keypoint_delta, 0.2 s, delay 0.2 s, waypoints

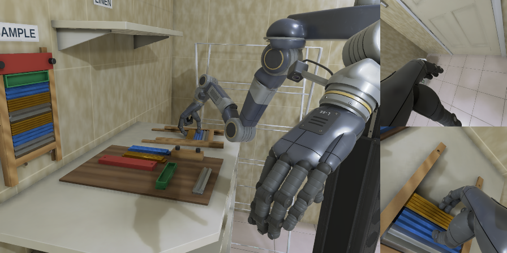R 21 391 1249, 23 97 -4, -97 23 12, 44, tips 15 17 124, 23 76 126, 6 77 125, -10 41 64, -22 39 59. L 142 205 335, 0 100 0, 85 0 52, 96, tips 15 12 123, 21 -106 124, 4 -106 125, -13 -107 122, -28 -104 102. Base. Camera 426, 1 28 96, 100 -4 0

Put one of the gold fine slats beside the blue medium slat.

R506500499493503501501499500t500500500i501500500m501499500r500500501l501500499 L500500500 B500500500
